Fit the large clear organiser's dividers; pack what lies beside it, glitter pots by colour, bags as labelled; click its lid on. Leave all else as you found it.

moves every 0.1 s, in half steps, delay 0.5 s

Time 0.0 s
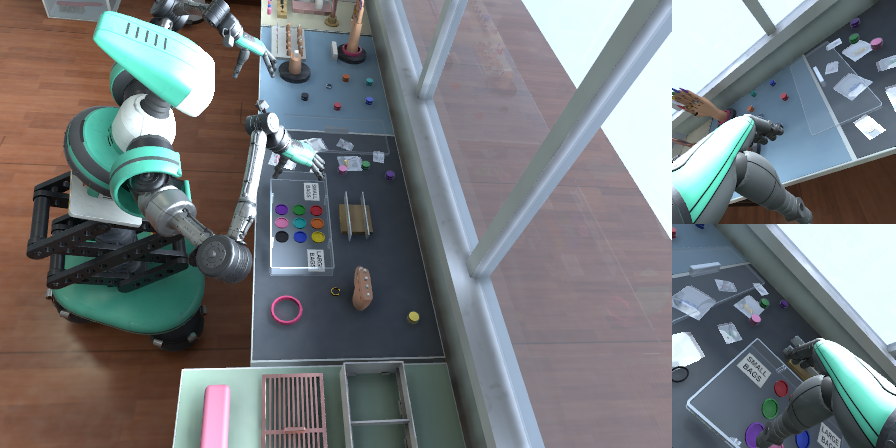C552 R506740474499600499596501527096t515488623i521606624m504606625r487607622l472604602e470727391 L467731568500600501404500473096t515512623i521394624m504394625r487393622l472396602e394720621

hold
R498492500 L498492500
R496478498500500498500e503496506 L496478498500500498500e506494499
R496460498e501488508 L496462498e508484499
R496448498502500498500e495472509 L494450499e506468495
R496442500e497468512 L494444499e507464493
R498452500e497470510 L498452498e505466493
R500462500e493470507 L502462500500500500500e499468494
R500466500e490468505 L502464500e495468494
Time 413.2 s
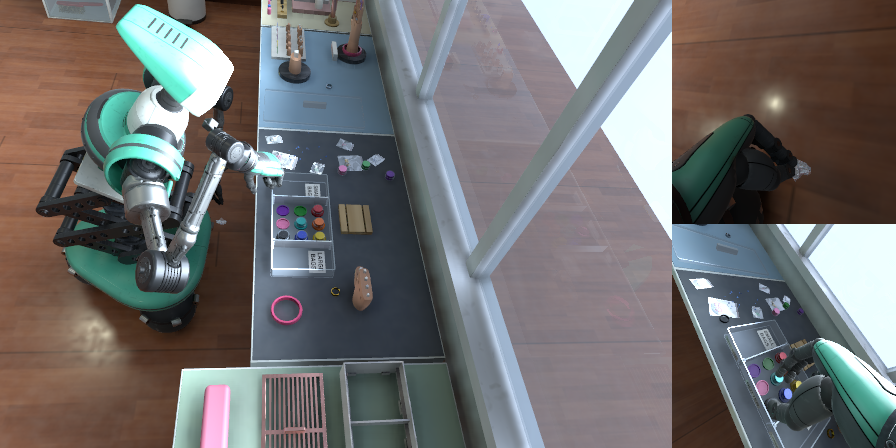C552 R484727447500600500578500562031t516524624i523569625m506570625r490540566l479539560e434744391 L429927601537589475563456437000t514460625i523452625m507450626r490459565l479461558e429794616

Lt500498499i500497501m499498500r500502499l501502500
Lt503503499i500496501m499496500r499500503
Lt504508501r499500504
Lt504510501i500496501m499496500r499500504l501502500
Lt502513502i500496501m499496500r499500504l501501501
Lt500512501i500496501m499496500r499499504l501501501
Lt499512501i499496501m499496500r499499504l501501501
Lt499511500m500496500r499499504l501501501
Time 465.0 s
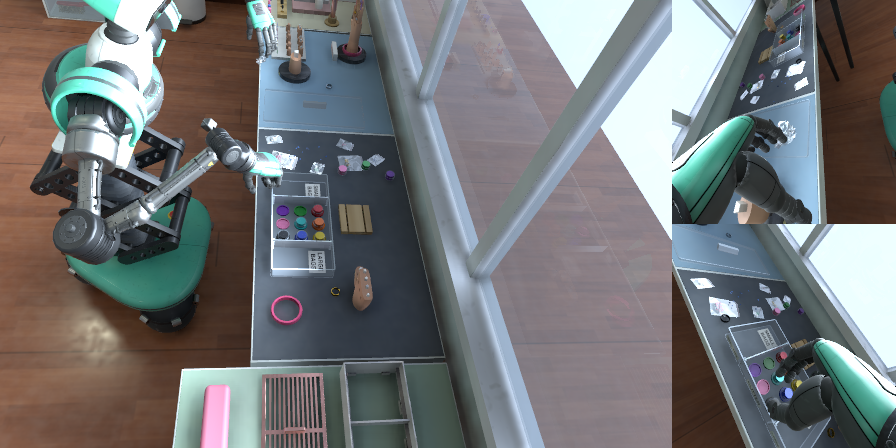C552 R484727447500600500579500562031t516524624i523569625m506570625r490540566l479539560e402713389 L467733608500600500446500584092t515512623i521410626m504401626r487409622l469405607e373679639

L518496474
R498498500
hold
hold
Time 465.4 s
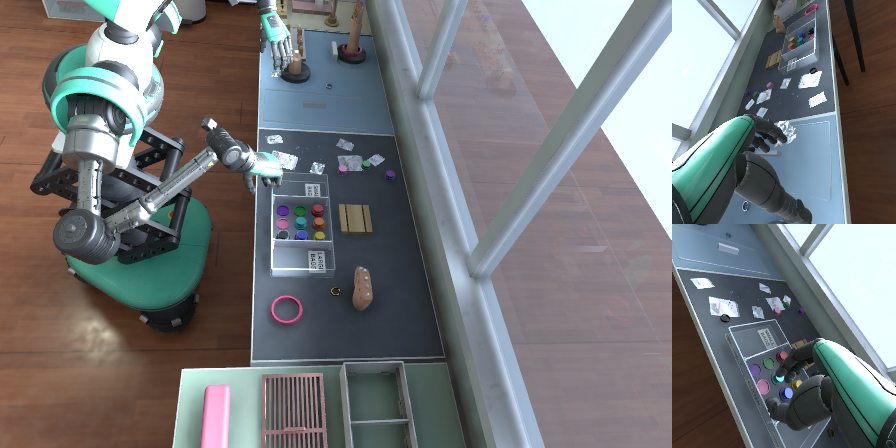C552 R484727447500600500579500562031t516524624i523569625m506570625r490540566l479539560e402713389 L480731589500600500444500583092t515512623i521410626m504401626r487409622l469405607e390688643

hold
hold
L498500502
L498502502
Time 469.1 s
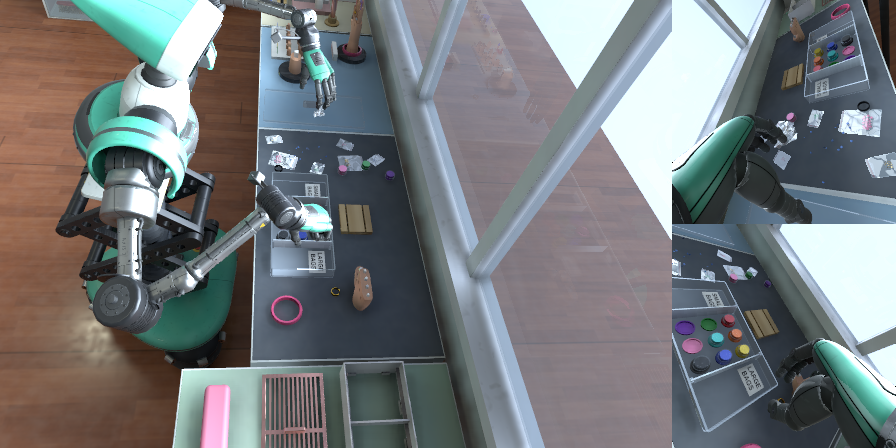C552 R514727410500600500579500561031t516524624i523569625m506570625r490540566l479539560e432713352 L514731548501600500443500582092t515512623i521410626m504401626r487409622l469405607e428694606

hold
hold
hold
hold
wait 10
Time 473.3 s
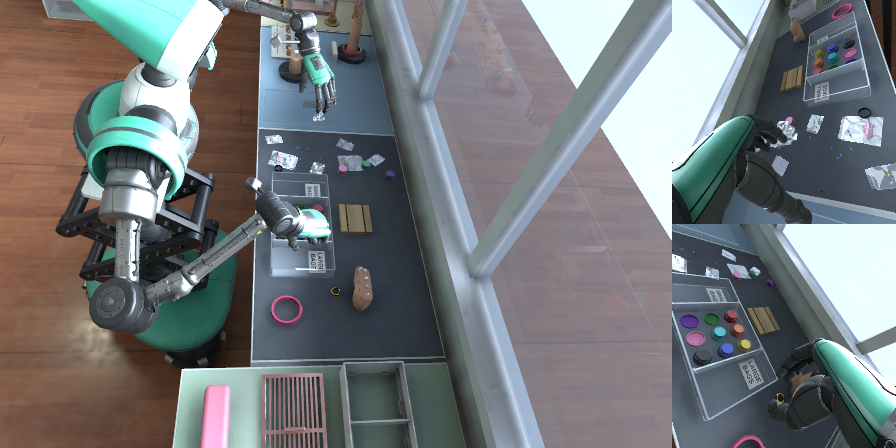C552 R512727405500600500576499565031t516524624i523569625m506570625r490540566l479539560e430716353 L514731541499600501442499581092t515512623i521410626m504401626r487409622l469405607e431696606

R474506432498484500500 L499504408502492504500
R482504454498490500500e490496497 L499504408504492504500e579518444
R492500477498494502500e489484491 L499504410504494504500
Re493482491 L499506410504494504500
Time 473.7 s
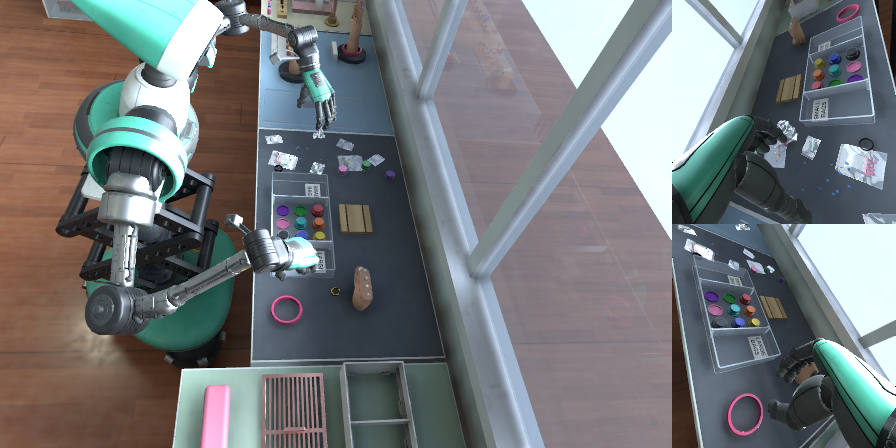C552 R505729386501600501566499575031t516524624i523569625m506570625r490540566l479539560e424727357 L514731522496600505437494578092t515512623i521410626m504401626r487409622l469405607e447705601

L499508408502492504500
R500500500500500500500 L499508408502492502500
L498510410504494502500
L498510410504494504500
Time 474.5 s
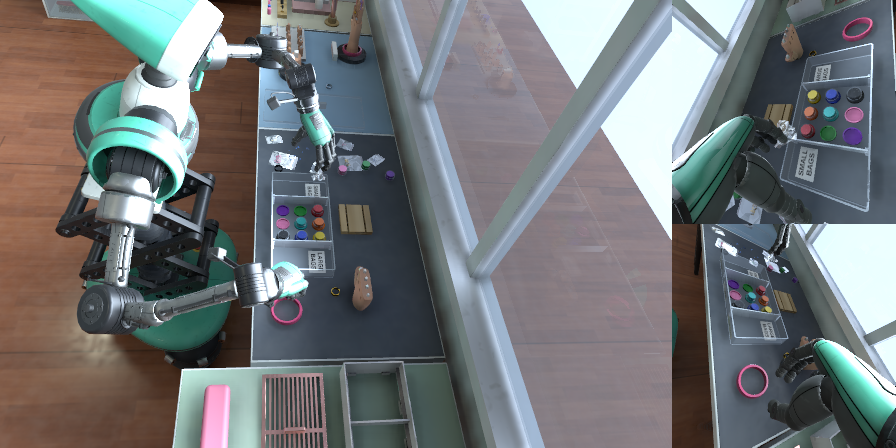C552 R500730373500600501558499582031t516524624i523569625m506570625r490540566l479539560e420728357 L513734483490599510430486570092t515512623i521410626m504401626r487409622l469405607e479714574

L498516410502494502500
L498516412502494502500
L498516412504492504500e506486413
L496516412502492504500e500482414
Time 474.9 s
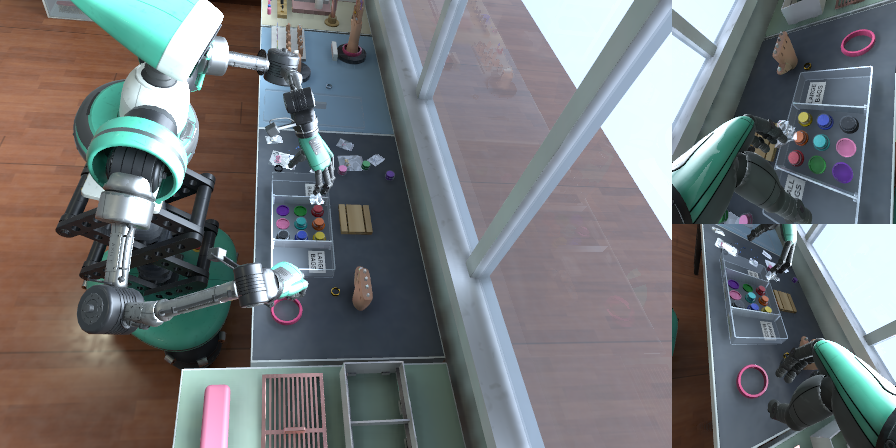C552 R500730373500600501558499582031t516524624i523569625m506570625r490540566l479539560e420728357 L513737464487598513426482565092t515512623i521410626m504401626r487409622l469405607e489714555

L497514426502494502500e498478432
L497510446502496502500e499472452
L500504474e500480478
L501500492
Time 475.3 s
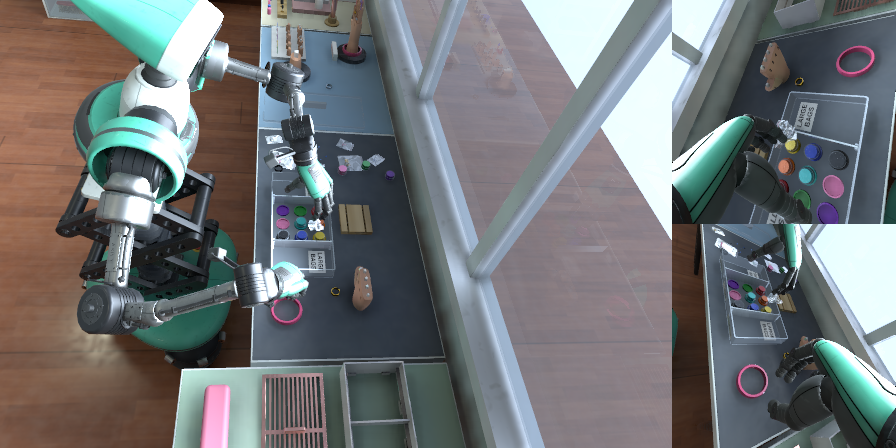C552 R500730373500600501558500582031t516524624i523569625m506570625r490540566l479539560e420728357 L513741442483597515423477560092t515512623i521410626m504401626r487409622l469405607e493712531

hold
hold
hold
hold
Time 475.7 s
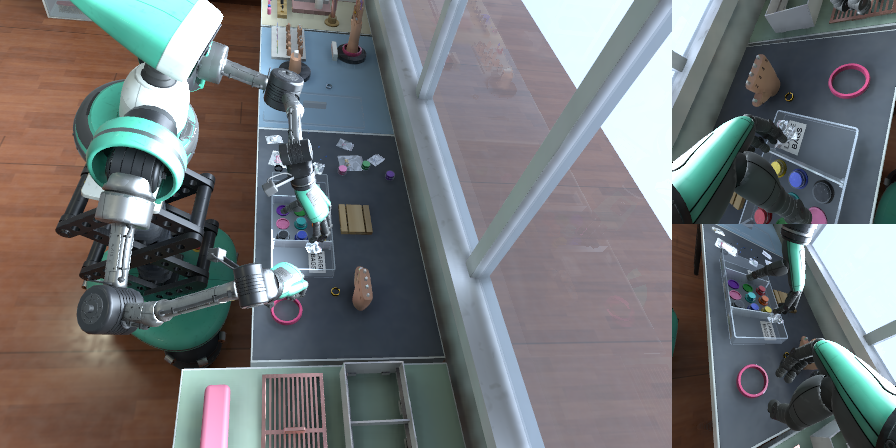C552 R500730373500600501558499582031t516524624i523569625m506570625r490540566l479539560e420728357 L512743430480597517422474557092t515512623i521410626m504401626r487409622l469405607e492708520

hold
hold
hold
hold
hold
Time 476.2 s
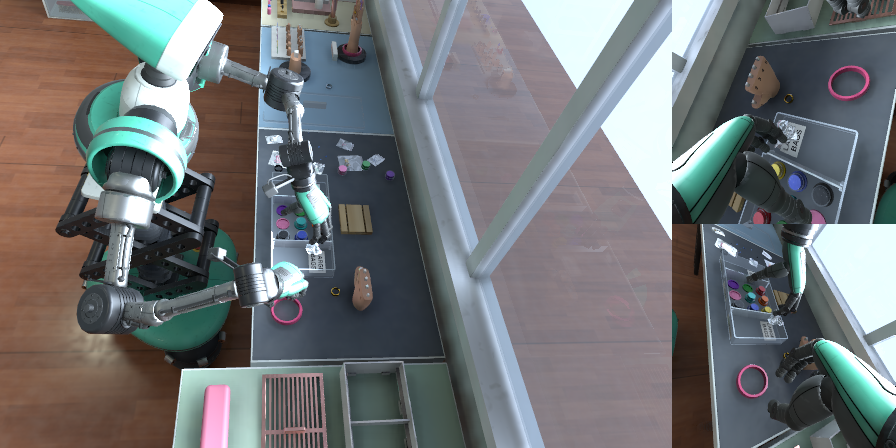C552 R500730373500600501558499582031t516524624i523569625m506570625r490540566l479539560e420727357 L512743430481597516422475557092t515512623i521410626m504401626r487409622l469405607e492707519

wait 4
L506516499e502496504
L512532499e503490506
L512536499e503486506
L508530499e503484506
L502528500e502494504
L500526500
L500524500
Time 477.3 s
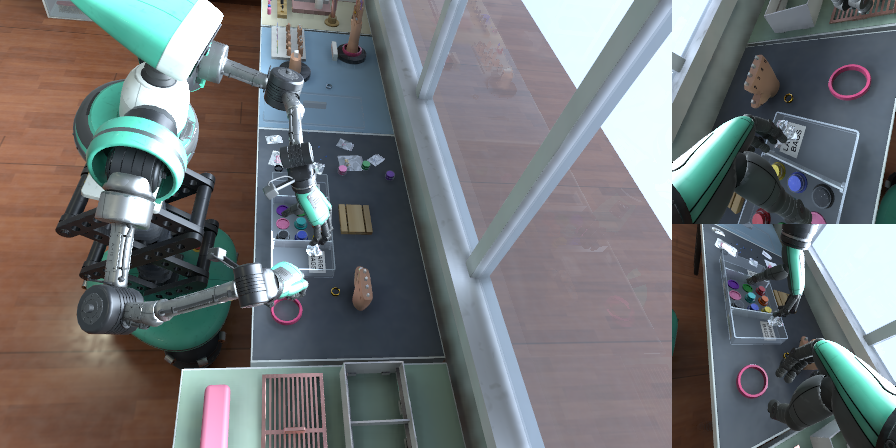C552 R500730373500600501558499582031t516524624i523569625m506570625r490540566l479539560e420728357 L513745430481597516422475557092t515512623i521410626m504401626r487409622l469405607e493706520

L500522500
L500514500
hold
hold
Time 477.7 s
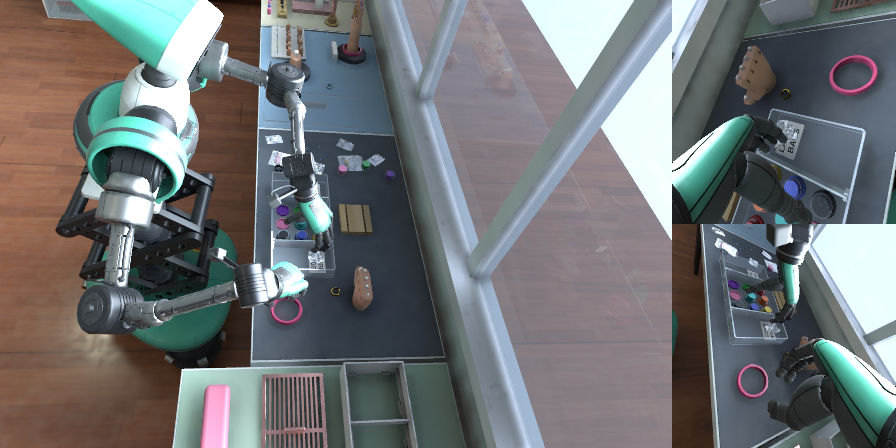C552 R500730373500600501558499582031t516524624i523569625m506570625r490540566l479539560e420728357 L515753430481597516422475557092t515512623i521410626m504401626r487409622l469405607e493705521

hold
hold
hold
L500498500
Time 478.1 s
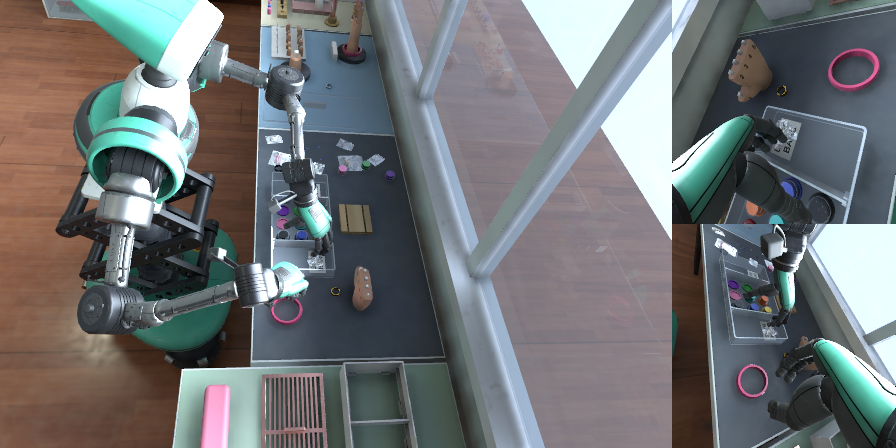C552 R500730373500600501558499582031t516524624i523569625m506570625r490540566l479539560e420728357 L515756430481597516422475557092t515512623i521410626m504401626r487409622l469405607e493706521

hold
hold
L500498500
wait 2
Lm500508500
Li499498500
Lm500508500
Lm500508500
Li500497500m500508500
Lm500507500
Lm501506500
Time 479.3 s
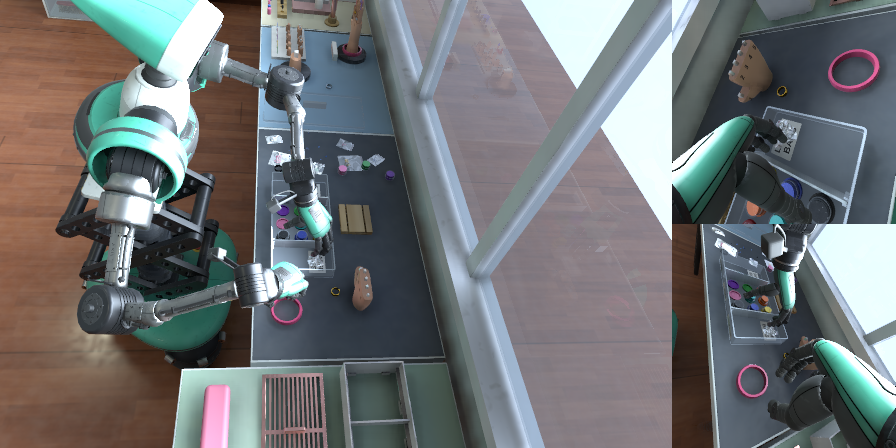C552 R500730373500600501558499582031t516524624i523569625m506570625r490540566l479539560e420728357 L515756430481597516422475557090t515512623i521410626m504404626r487409622l469405607e493706521

Li500497500
hold
Li500497500
Li500497500
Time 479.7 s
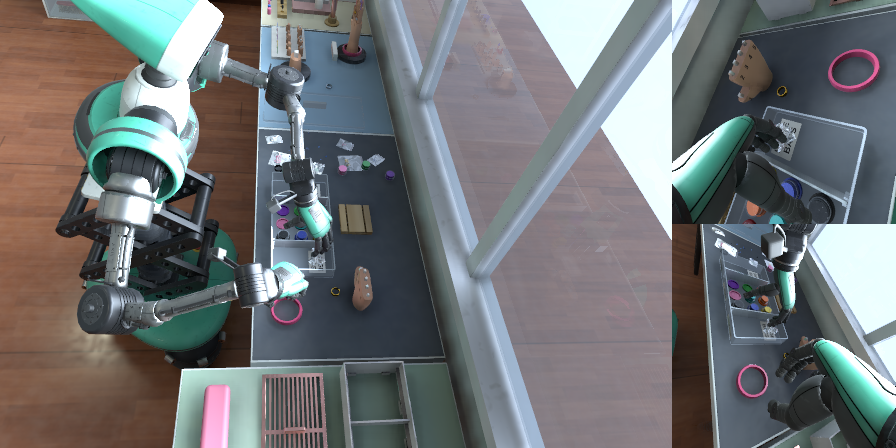C552 R500730373500600501558499582031t516524624i523569625m506570625r490540566l479539560e420728357 L515756430481597516422475557087t515512623i521408626m503412626r487409622l469405607e493706521

hold
Li500497500
Li500497500
Li500497499
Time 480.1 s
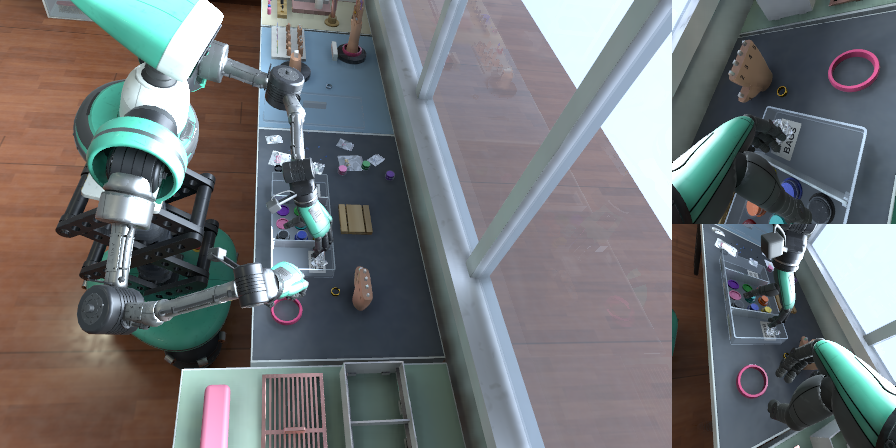C552 R500730373500600501558499582031t516524624i523569625m506570625r490540566l479539560e420728357 L515756430481597516422475557086t515512623i521405626m504417626r487409622l469405607e493706521

Li500495499
Li500495499
Li500497499
Li500496498
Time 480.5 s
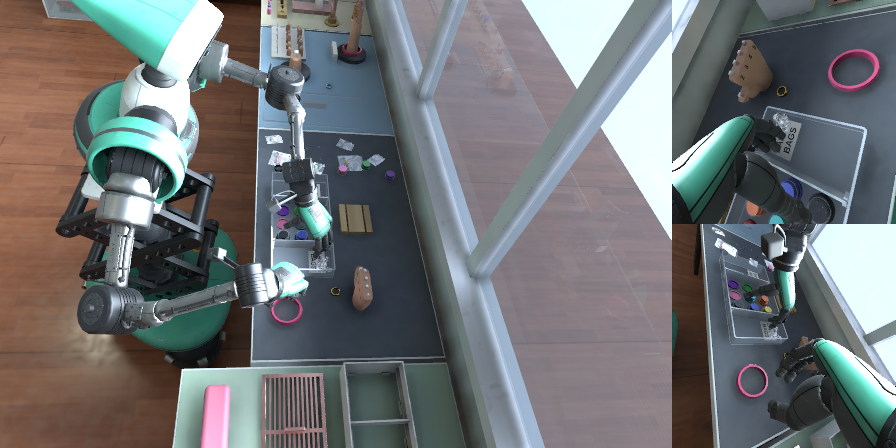C552 R500730373500600501558499582031t516524624i523569625m506570625r490540566l479539560e420728357 L515756430481597516422475557088t515512623i521402626m504417626r487409622l469405607e493706521

hold
Li500497499
Li500497499
Li500497499
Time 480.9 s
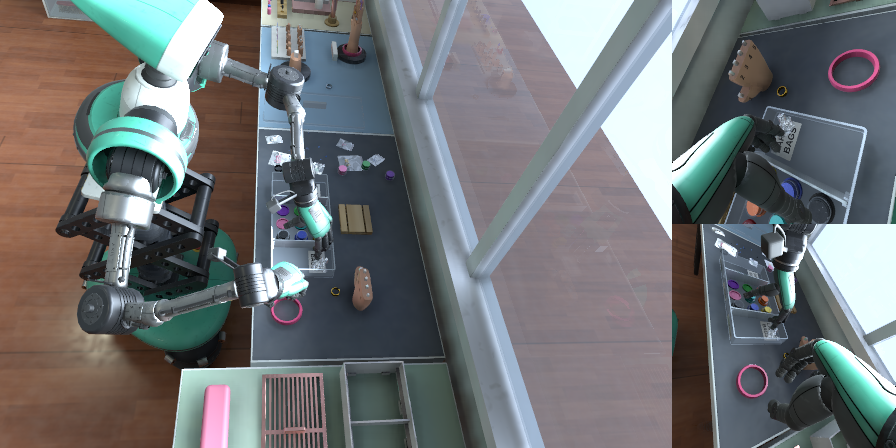C552 R500730373500600501558499582031t516524624i523569625m506570625r490540566l479539560e420728357 L515756430481597516422475557091t515512623i521396625m504417626r487409622l469405607e493706521

Li500496499
Li500496498
Li500497499
hold
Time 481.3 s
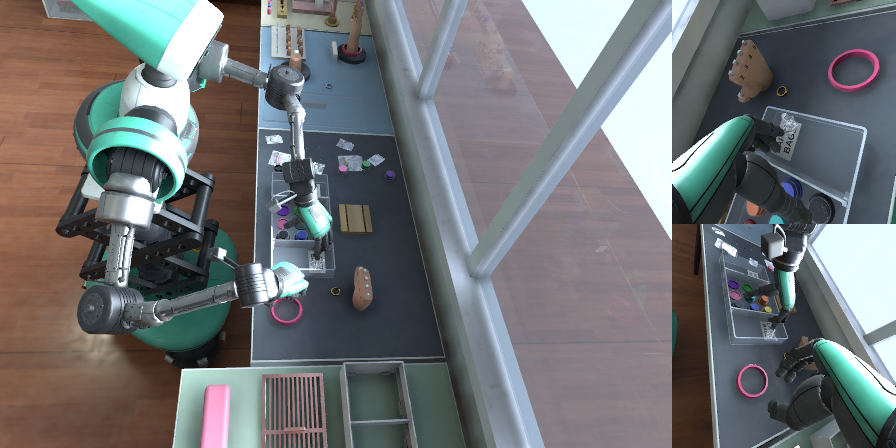C552 R500730373500600501558499582031t516524624i523569625m506570625r490540566l479539560e420728357 L515756430481597516422475557090t515512623i521397625m504417626r487409622l469405607e493706521

Li500501501
Li500501500
L498488500
L498468502e502478504
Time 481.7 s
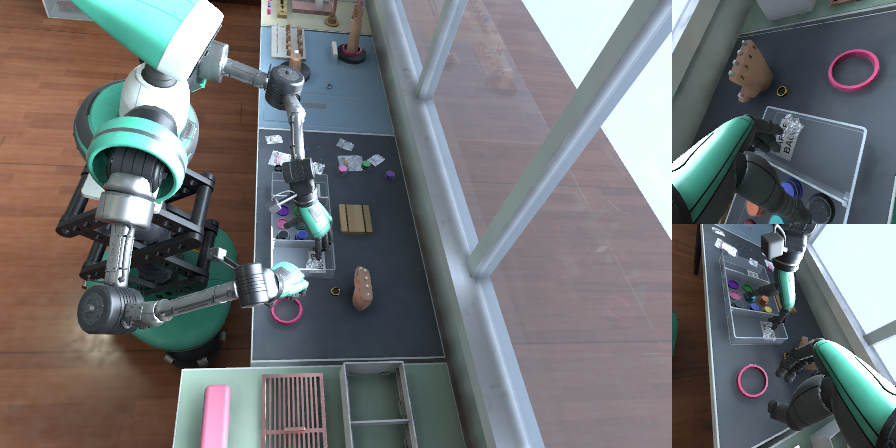C552 R500730373500600501558499582031t516524624i523569625m506570625r490540566l479539560e420728357 L515756430481597516422475557092t515512623i521393624m504417626r487409622l469405607e493706521

L501450514498498498500i500502501e506466518
L505444534495494494500i500503501e508466539
L510448561493490489500
L516456589490488483500i500499500
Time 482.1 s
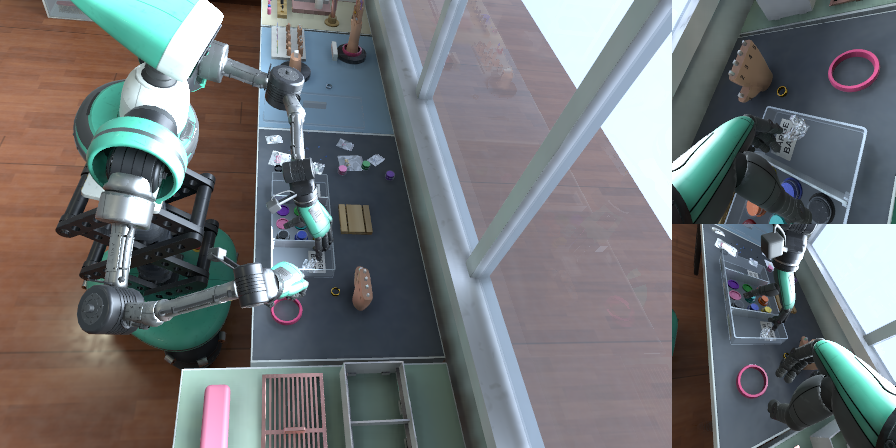C552 R500730373500600501558499582031t516524624i523569625m506570625r490540566l479539560e420728357 L515756430481597516422475557092t515512623i521393623m504417626r487409622l469405607e493706521

L522464604488486481500i500501500
L522468608488484481500i500500501
L519474595490486483500i500498500e480492602
L515480571493490487500i500500501
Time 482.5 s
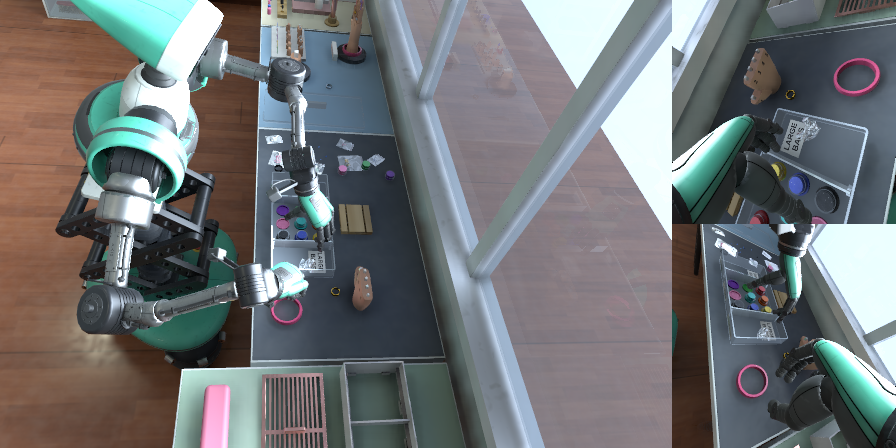C552 R500730373500600501558499582031t516524624i523569625m506570625r490540566l479539560e420727357 L515747433482597514420477555092t515512623i521394624m504417626r487409622l469405607e494700525

L508486541497494492500i500499500
L504494518i500498499
hold
hold
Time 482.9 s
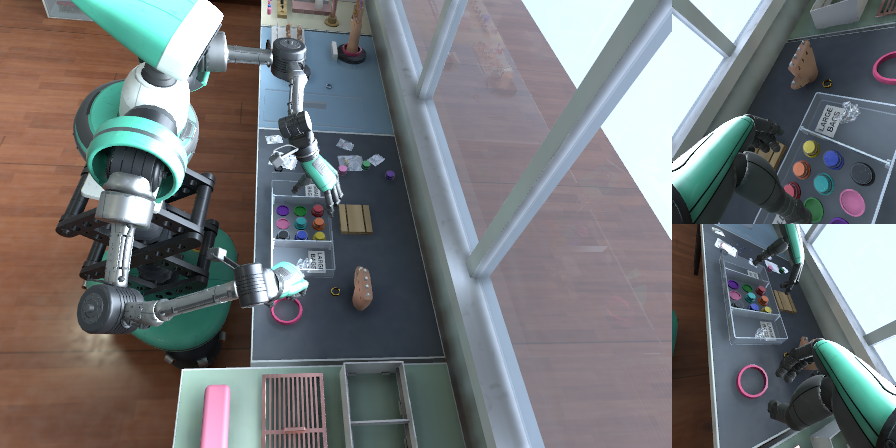C552 R500730373500600501558499582031t516524624i523569625m506570625r490540566l479539560e420728357 L520739453495600504413493548091t515512623i521395624m504417626r487409622l469405607e493699548

hold
hold
hold
hold
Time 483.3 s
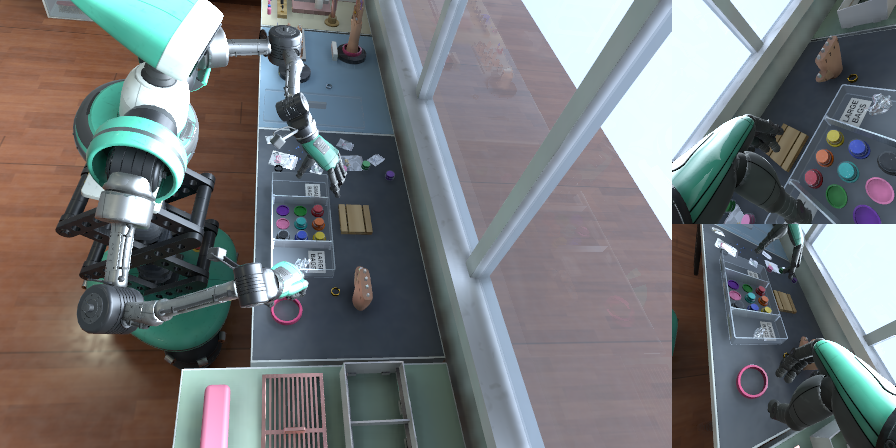C552 R500730373500600501558499582031t516524624i523569625m506570625r490540566l479539560e420728357 L522736463501600501410501544092t515512623i521393624m504417626r487409622l469405607e490698558

hold
hold
hold
hold
hold
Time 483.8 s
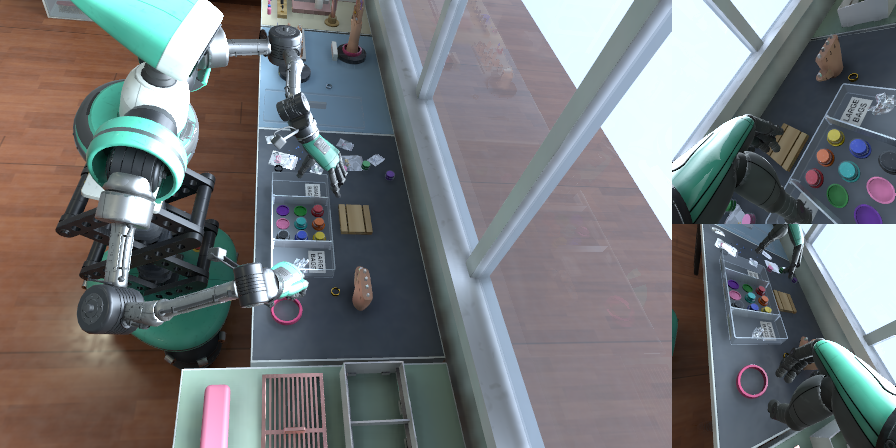C552 R500730373500600501558499582031t516524624i523569625m506570625r490540566l479539560e420727357 L522736463501600501410501544092t515512623i521394624m504417626r487409622l469405607e490698558

hold
hold
hold
hold
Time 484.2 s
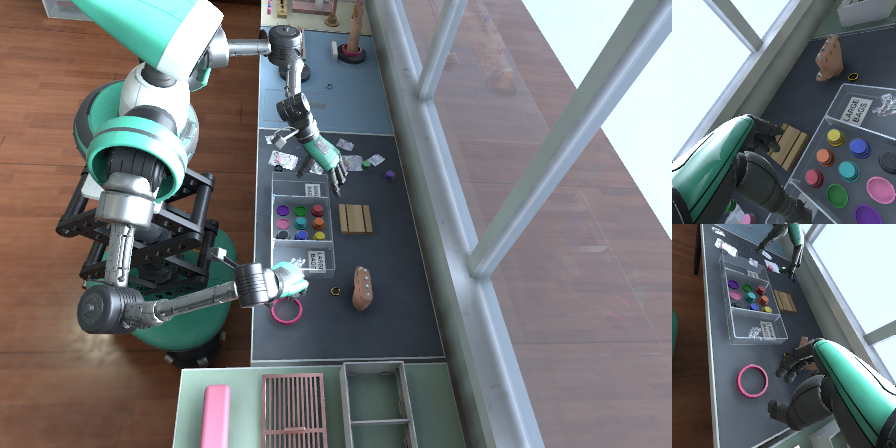C552 R500730373500600501558499582031t516524624i523569625m506570625r490540566l479539560e420727357 L522736463501600501410500544092t515512623i521394624m504417626r487409622l469405607e490698558

hold
hold
hold
hold
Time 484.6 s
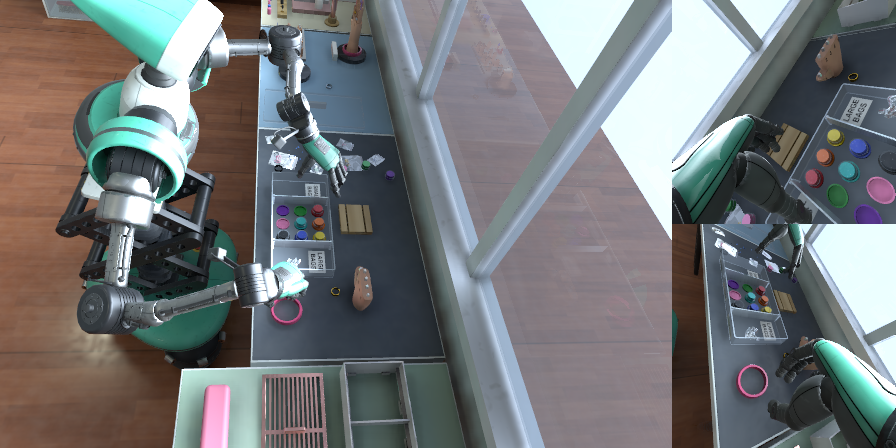C552 R500730373500600501558499582031t516524624i523569625m506570625r490540566l479539560e420727357 L522736463501600501410500544092t515512623i521394624m504417626r487409622l469405607e490698558

hold
hold
hold
hold
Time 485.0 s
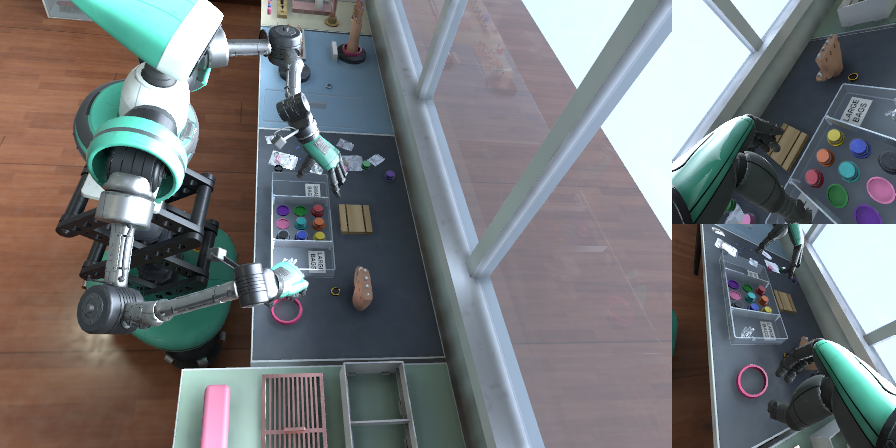C552 R500730373500600501558499582031t516524624i523569625m506570625r490540566l479539560e420727357 L522736463501600501410500544092t515512623i521394624m504417626r487409622l469405607e490698558

hold
hold
Li500498499
hold
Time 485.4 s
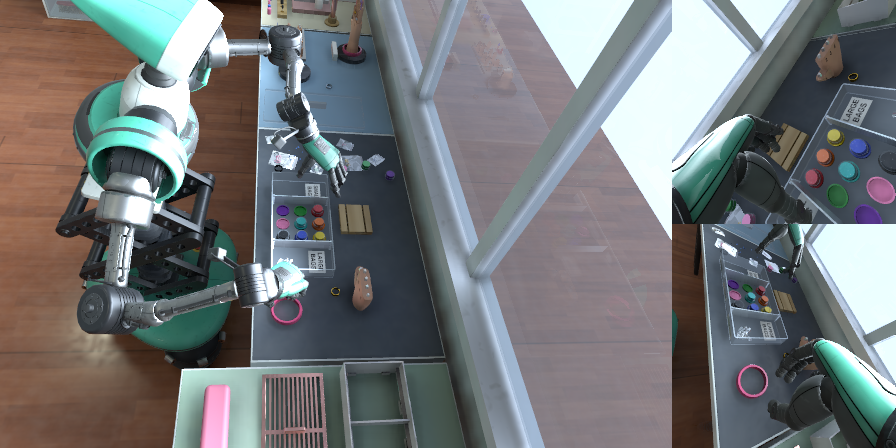C552 R500730373500600501558499582031t516524624i523569625m506570625r490540566l479539560e420727357 L522736463501600501410500544092t515512623i521394624m504417626r487409622l469405607e490698558

hold
hold
hold
hold
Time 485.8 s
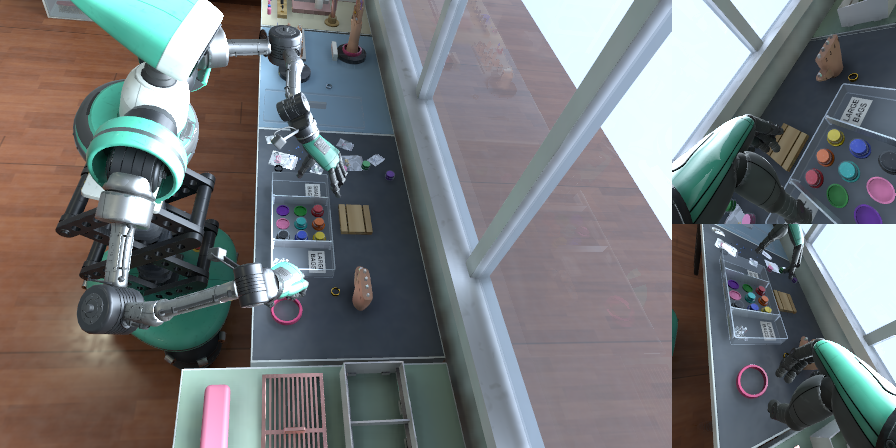C552 R500730373500600501558499582031t516524624i523569625m506570625r490540566l479539560e420727357 L522736463501600501410500544092t515512623i521393624m504417626r487409622l469405607e490698558

hold
hold
hold
hold
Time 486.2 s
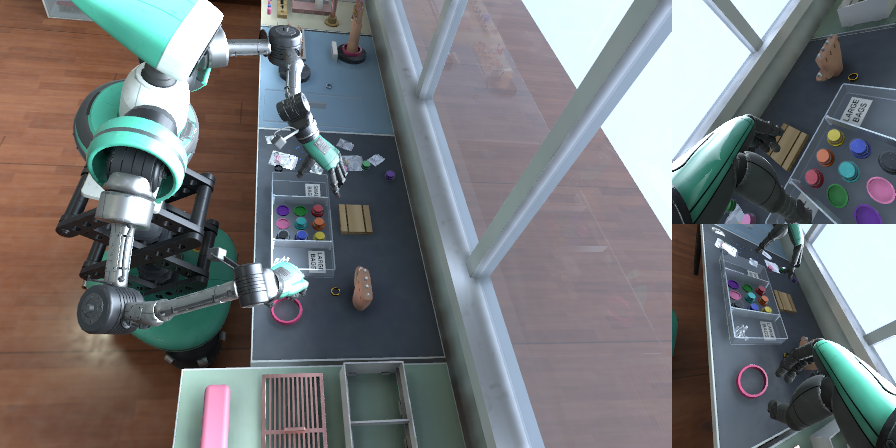C552 R500730373500600501558499582031t516524624i523569625m506570625r490540566l479539560e420727357 L522736463501600501410500544091t515512623i521395624m504417626r487409622l469405607e490698558

hold
hold
hold
hold
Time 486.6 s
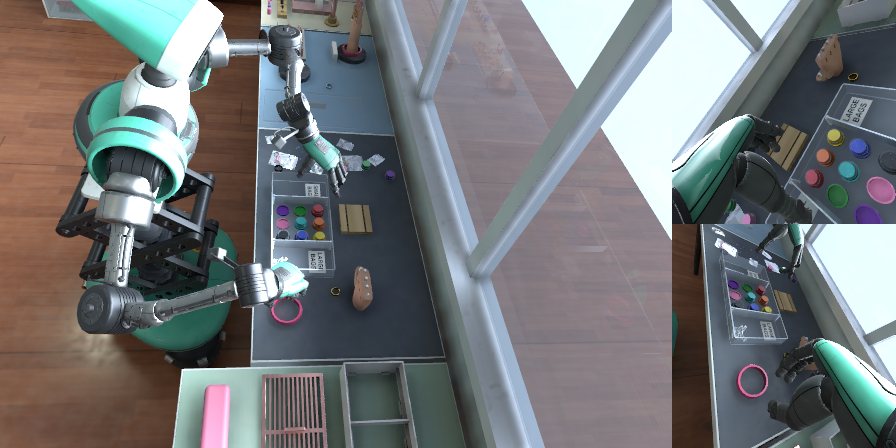C552 R500730373500600501558499582031t516524624i523569625m506570625r490540566l479539560e420727357 L522736463501600501410500544091t515512623i521395624m504417626r487409622l469405607e490698558

hold
hold
hold
hold
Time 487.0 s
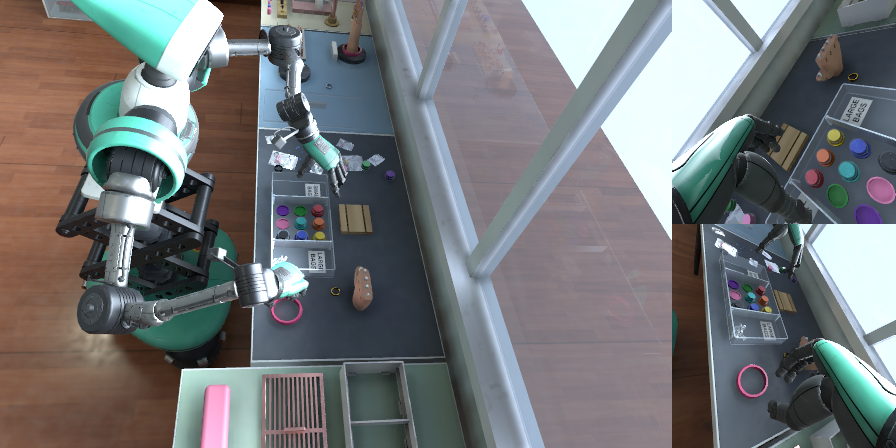C552 R500730373500600501558499582031t516524624i523569625m506570625r490540566l479539560e420727357 L522736463501600501410500544091t515512623i521395624m504417626r487409622l469405607e490698558

hold
hold
hold
hold
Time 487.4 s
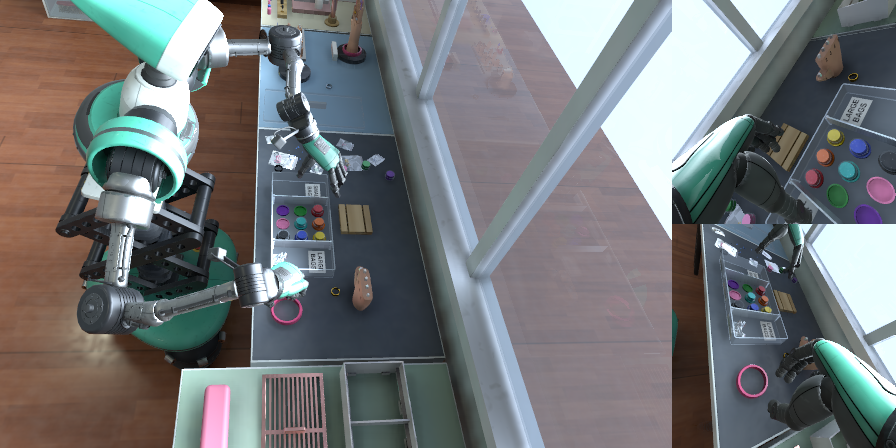C552 R500730373500600501558499582031t516524624i523569625m506570625r490540566l479539560e420727357 L522736463501600501410500544091t515512623i521395624m504417626r487409622l469405607e490698558

hold
hold
hold
hold
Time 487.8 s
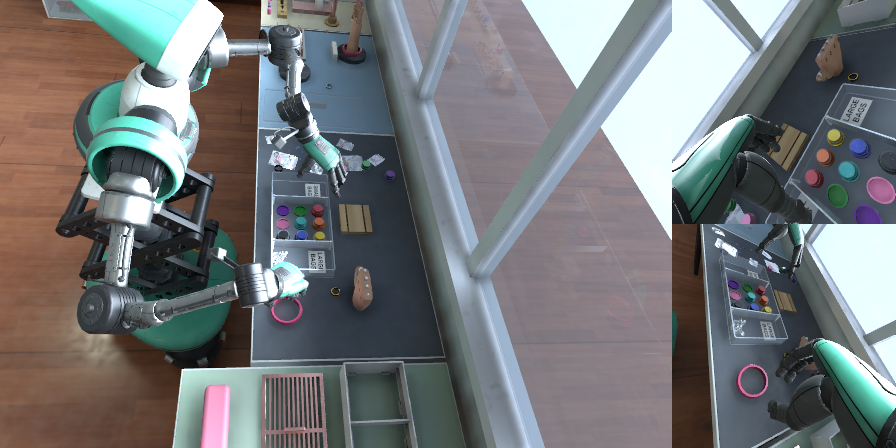C552 R500730373500600501558499582031t516524624i523569625m506570625r490540566l479539560e420727357 L522736463501600501410500544091t515512623i521395624m504417626r487409622l469405607e490698558

hold
hold
hold
hold
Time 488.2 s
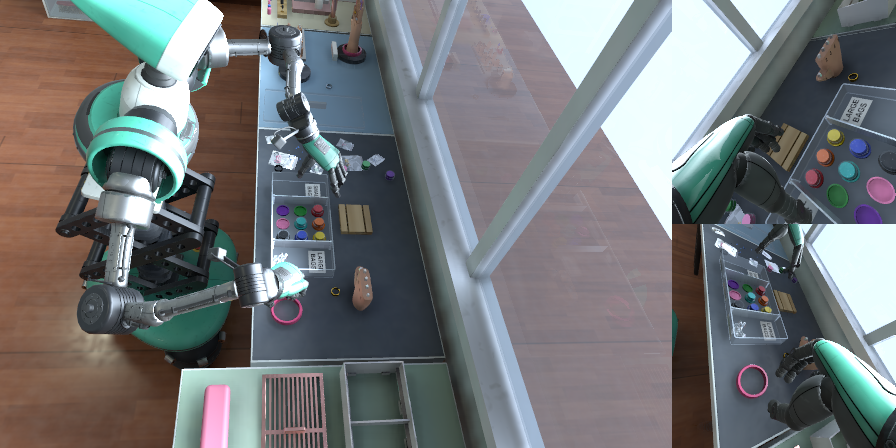C552 R500730373500600501558499582031t516524624i523569625m506570625r490540566l479539560e420727357 L522736463501600501410500544091t515512623i521395624m504417626r487409622l469405607e490698558

hold
hold
hold
hold
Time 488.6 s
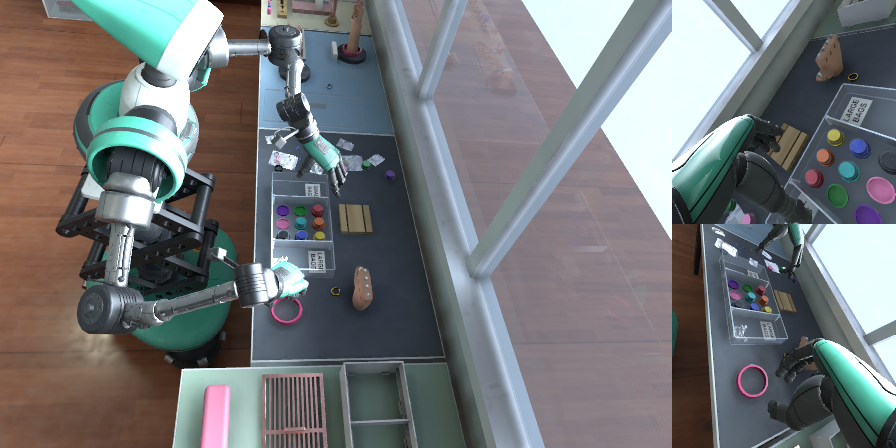C552 R500730373500600501558499582031t516524624i523569625m506570625r490540566l479539560e420727357 L522736463501600501410500544091t515512623i521395624m504417626r487409622l469405607e490698558

hold
hold
hold
hold
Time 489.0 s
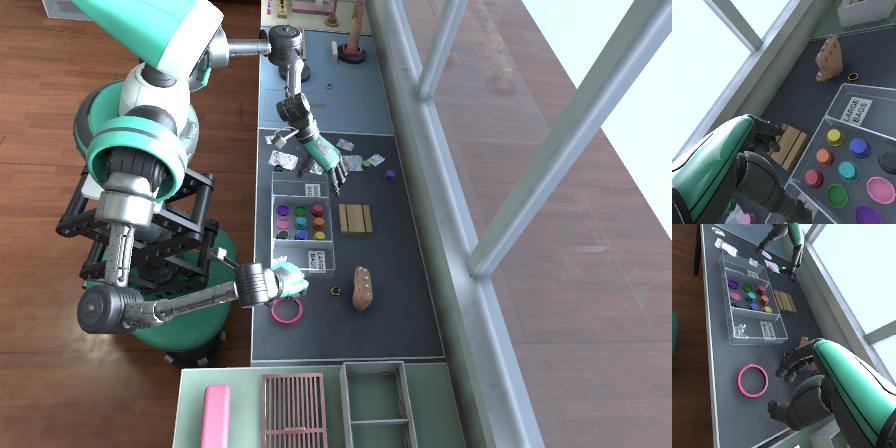C552 R500730373500600501558499582031t516524624i523569625m506570625r490540566l479539560e420727357 L522736463501600501410500544091t515512623i521395624m504417626r487409622l469405607e490698558

hold
hold
hold
hold
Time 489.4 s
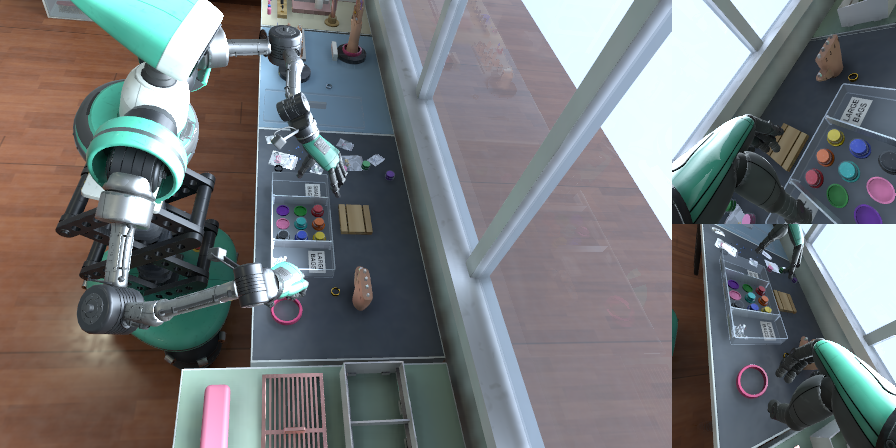C552 R500730373500600501558499582031t516524624i523569625m506570625r490540566l479539560e420727357 L522736463501600501410500544091t515512623i521395624m504417626r487409622l469405607e490698558

hold
hold
hold
hold
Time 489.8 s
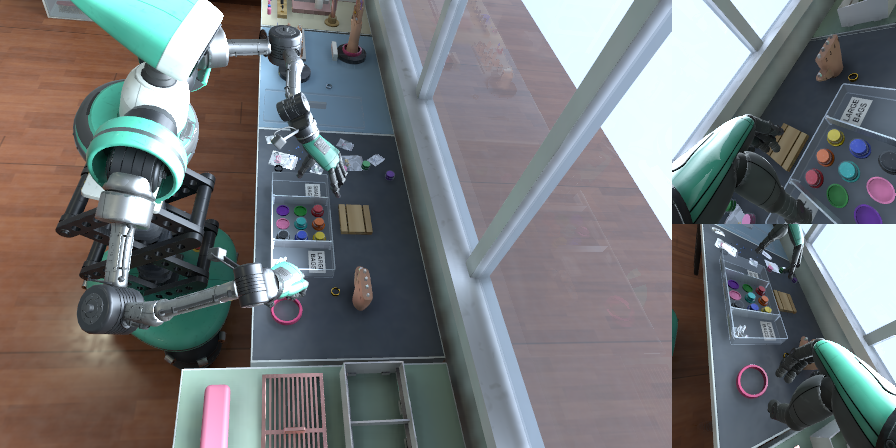C552 R500730373500600501558499582031t516524624i523569625m506570625r490540566l479539560e420727357 L522736463501600501410500544091t515512623i521394624m504417626r487409622l469405607e490698558

hold
hold
hold
hold
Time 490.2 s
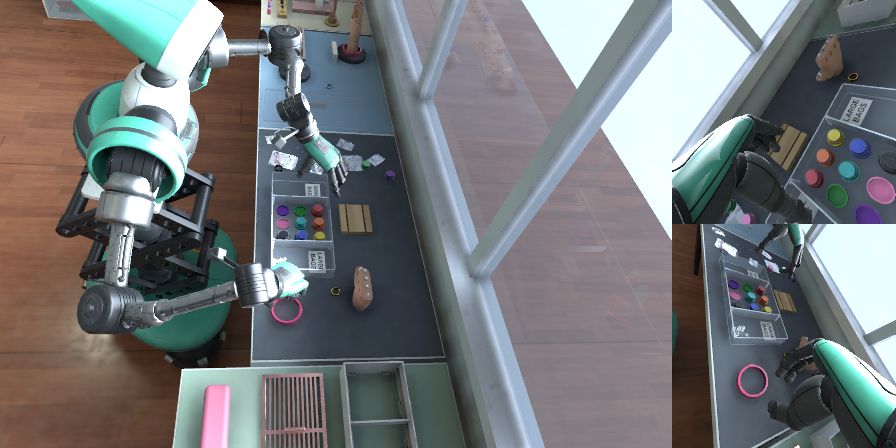C552 R500730373500600501558499582031t516524624i523569625m506570625r490540566l479539560e420727357 L522736463501600501410500544091t515512623i521394624m504417626r487409622l469405607e490698558

hold
hold
hold
Li499498499m500506498r500502500
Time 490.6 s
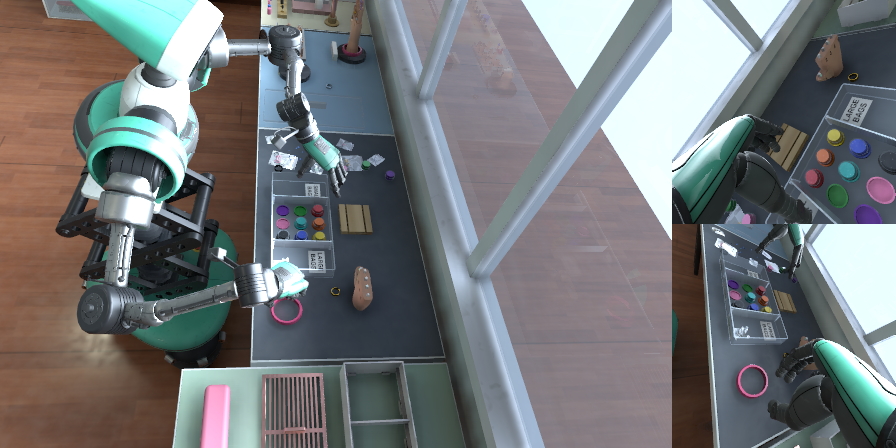C552 R500730373500600501558499582031t516524624i523569625m506570625r490540566l479539560e420727357 L522736463501600501410500544091t515512623i521394624m504417626r487409622l469405607e490698558

Li497499499m500522487r500518495l502509503
Li495500500m501535469r501544477l507537499
Li495499499m502532457r502546457l510556476
Lm502518466r503531455l507545454
Lr502510467l503520455
Lm500502493
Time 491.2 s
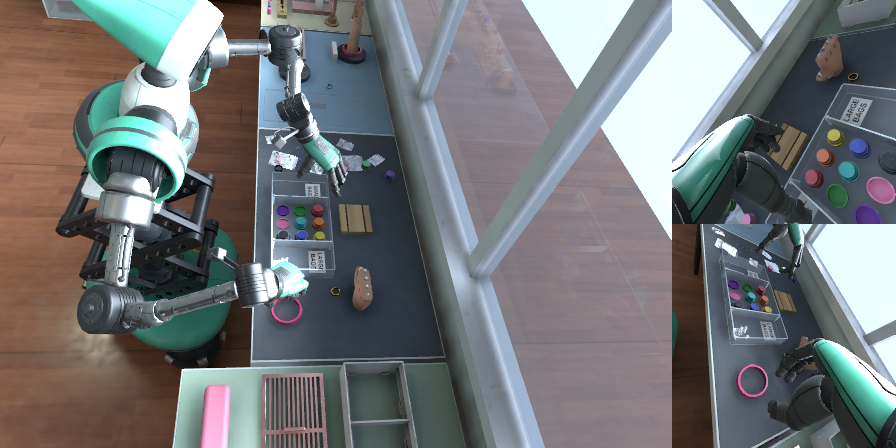C552 R500730373500600501558499582031t516524624i523569625m506570625r490540566l479539560e420727357 L522736463501600501410500544091t515512623i521394624m504418625r487409622l469405607e490698558

Lm500500495l500498493
Lr500500498l500499497
L503502506t500491501i500510502r500500498
L514506521500498500500t500486501i500516502l501500498
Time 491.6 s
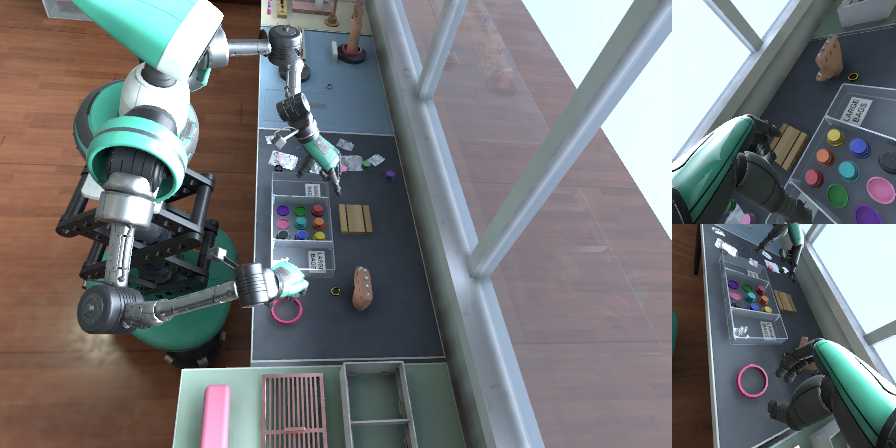C552 R500730373500600501558499582031t516524624i523569625m506570625r490540566l479539560e420727357 L522736463501600501410500544072t515512623i515394624m506456584r490458582l479460587e490698558

L530510541t500484501i500517501
L548514564500496500500t500487500i500513500
L560520581t500487500i500512500
L562522587500496498500t500496500i500504500m500500499e467506557
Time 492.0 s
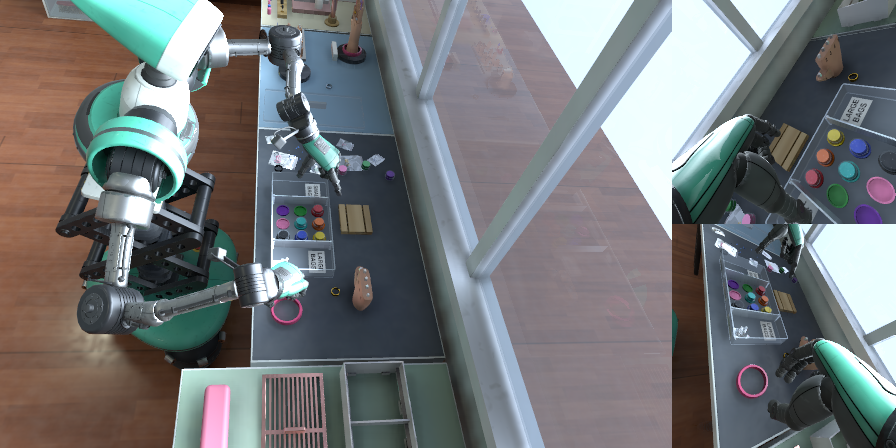C552 R500730373500600501558499582031t516524624i523569625m506570625r490540566l479539560e420727357 L522736463501600501410500544072t515512623i515394623m506457575r490460568l478461561e490698558

L565520588500494498500t500491500i500508500m500500498r500499499l500500499e469504551
L565520588500494500500t500498500i500503500m500500499r500499500l500501500e470504545
R500500500 L565522588500496500500t500496500i500504500l500500501
L565522588500496500500t500501500m500500501r500500501l500500501
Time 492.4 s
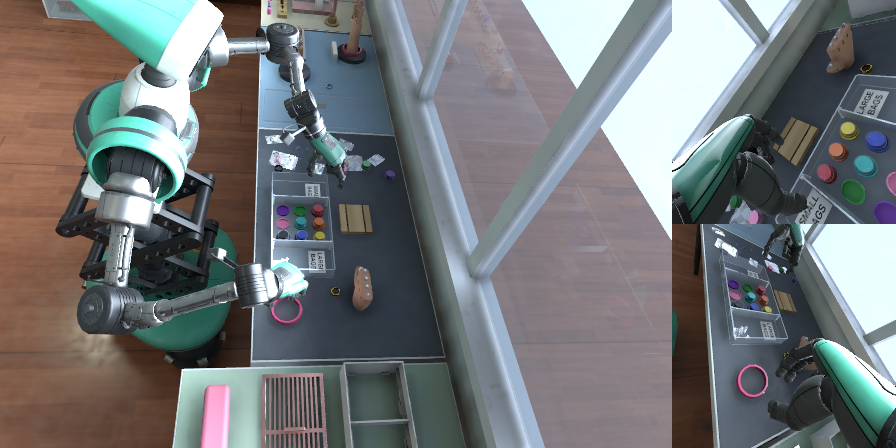C552 R500730373500600501558499582031t516524624i523569625m506570625r490540566l479539560e420728357 L528738471501600501409500542046t515496624i515412625m506457575r490460566l479461559e487700565

L562524587500494500500t500494500i500507500m500500499r500500499l500500499
L562526585t500498500i500501500m500500501r500501500l500500499
L555530575500496498500t500495500i500505500m500499500
L539532553500496498500t500501500i500497500m500500501l500500501
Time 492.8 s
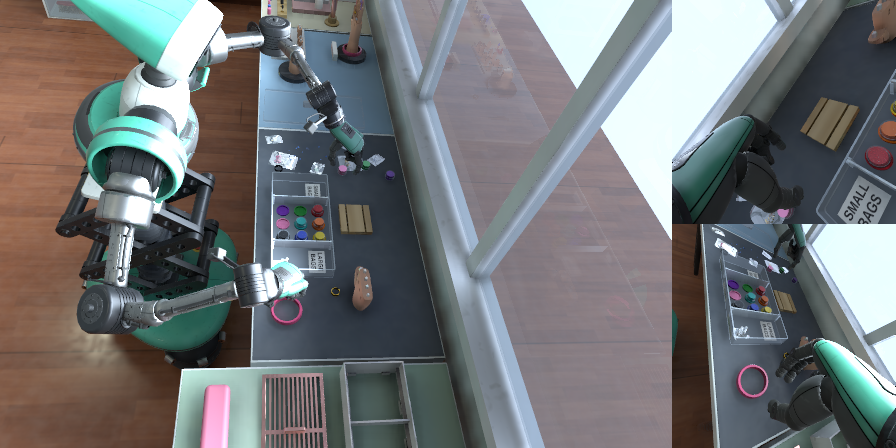C552 R500730373500600501558499582031t516524624i523569625m506570625r490540566l479539560e420728357 L542743490501600501408501539033t515487624i515421625m506456573r490460565l479461559e481701576

L521528530t500501500
L507516511t500501500
hold
hold
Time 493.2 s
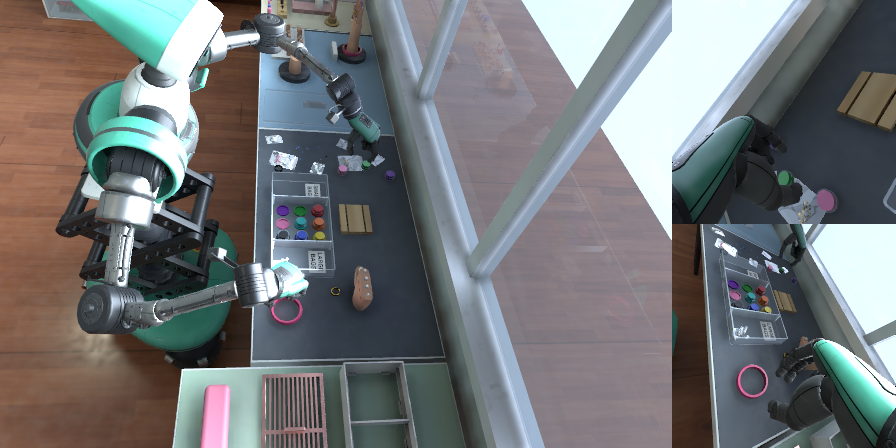C552 R500730373500600501558499582031t516524624i523569625m506570625r490540566l479539560e420728357 L556748508500600501407500537027t515483624i515426625m506457573r490460566l479461559e476703581

L500498500
L500504500e502494500
L502520500
L504536502500498500500
